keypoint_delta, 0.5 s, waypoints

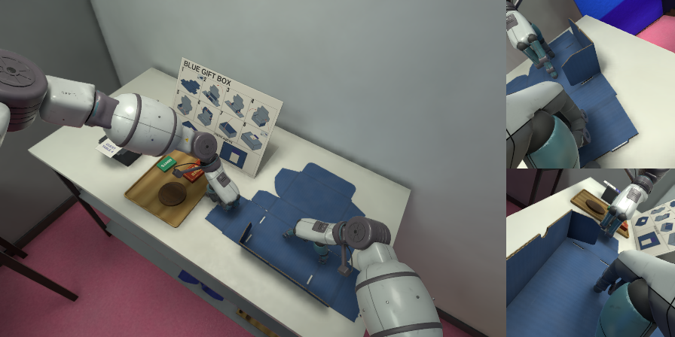R 214 865 346, -1 100 1, -81 -2 59, 82, tips 21 -14 151, 22 122 155, 8 54 93. L -47 879 491, -6 100 5, -82 -8 57, 5, tips 24 -24 133, 30 -44 90, 8 -55 93. Camera 883, 5 80 60, 100 -7 0

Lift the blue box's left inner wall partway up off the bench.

R500523498491499506513501486t499509502i503487503m500500500 L501514503497500501504501496t500500500i500500500m500500501
